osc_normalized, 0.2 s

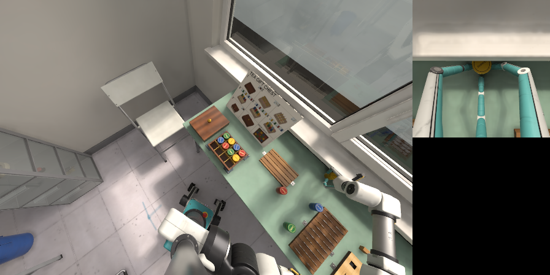R 687 -598 31, 43 -19 -88, -75 -62 -24, 38, tips 0 -28 199, 25 17 199, -15 9 197. Base. Camera 258 17 907, 31 18 -93, 49 -87 -1

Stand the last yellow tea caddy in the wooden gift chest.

[-0.051, 0.021, 0.003, 0.000, 0.000, 0.000, 0.74, 0.000, 0.000, 0.000, 0.006, -0.008, 0.000, 0.000, 0.000, 0.000, 0.000, 0.000, 0.000]
